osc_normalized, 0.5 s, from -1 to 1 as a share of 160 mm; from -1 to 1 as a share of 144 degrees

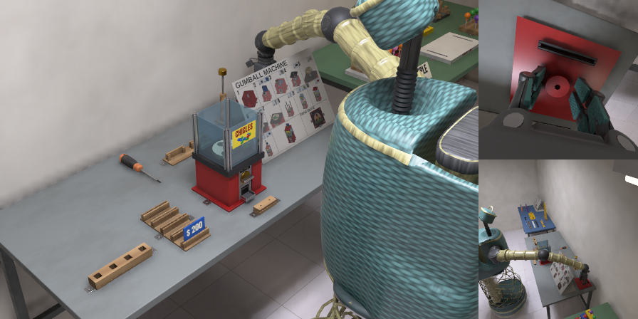R 919 -638 31, 0 0 -100, -7 -100 0, 56. Base. Camera -442 1126 1191, 54 -64 -55, -76 -65 0

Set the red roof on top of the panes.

[0.001, -0.002, -0.006, 0.000, 0.000, 0.000, 0.73, 0.000, 0.000, 0.000]
